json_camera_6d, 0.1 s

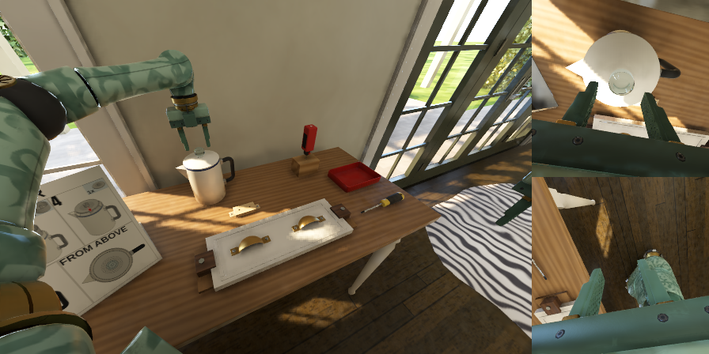R 517 108 359, 0 78 63, 34 59 -73, 44. L -224 -107 585, 1 78 63, 93 -23 28, 56. Base. Camera 516, 0 -78 -62
{"right": {"position": [0.517, 0.108, 0.359], "rotation": [0.940, -0.210, 0.269, 0.341, 0.590, -0.732], "gripper": 0.044}, "left": {"position": [-0.224, -0.107, 0.585], "rotation": [-0.362, -0.581, 0.729, 0.932, -0.232, 0.278], "gripper": 0.056}, "base": [0.000, 0.000, 0.000]}

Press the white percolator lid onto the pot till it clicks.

{"right": {"position": [0.517, 0.108, 0.359], "rotation": [0.940, -0.209, 0.270, 0.342, 0.589, -0.732], "gripper": 0.044}, "left": {"position": [-0.219, -0.121, 0.548], "rotation": [-0.362, -0.581, 0.729, 0.932, -0.232, 0.278], "gripper": 0.076}, "base": [0.000, 0.000, 0.000]}
